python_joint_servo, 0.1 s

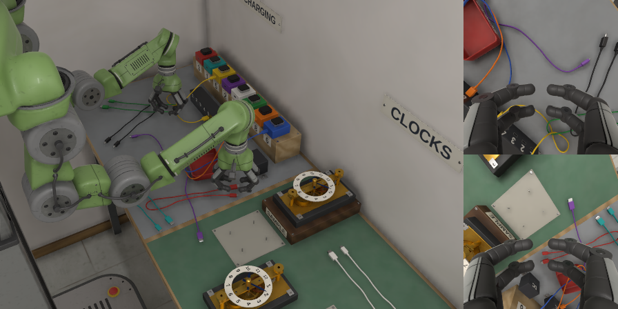R joints 0 -14 75 51 123 145 -23, 502 -197 946, 0 1 -100, -82 57 1, 21, tips 18 -18 131, 18 18 131, -18 18 130, -18 -18 130. L joints 13 -1 58 47 128 145 65, 504 270 893, -11 -12 -99, -69 72 -1, 16, tips 19 16 130, 18 -16 131, -18 -16 131, -18 16 131. Torso joints 749. Base. Camera 16 -1044 1966, 36 64 -68, 87 -49 -1
right.servo_j([0.006, -0.247, 1.304, 0.888, 2.142, 2.533, -0.406])
right.gripper.move(0.021)
right.move_thumb(0.018, -0.018, 0.131)
right.move_index(0.018, 0.018, 0.131)
right.move_middle(-0.018, 0.018, 0.130)
right.move_ring(-0.018, -0.018, 0.130)
left.servo_j([0.223, -0.022, 1.015, 0.816, 2.230, 2.534, 1.132])
left.gripper.move(0.016)
left.move_thumb(0.019, 0.016, 0.130)
left.move_index(0.018, -0.016, 0.131)
left.move_middle(-0.018, -0.016, 0.131)
left.move_ring(-0.018, 0.016, 0.131)
torso.move(0.749)
base.move(0.000, 0.000, 0.000)

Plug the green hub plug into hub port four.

right.servo_j([0.005, -0.246, 1.302, 0.888, 2.142, 2.532, -0.404])
right.move_middle(-0.018, 0.018, 0.131)
left.servo_j([0.374, -0.110, 1.024, 0.929, 2.215, 2.577, 1.292])
left.move_index(0.018, -0.016, 0.130)
left.move_middle(-0.018, -0.017, 0.130)
left.move_ring(-0.018, 0.017, 0.131)
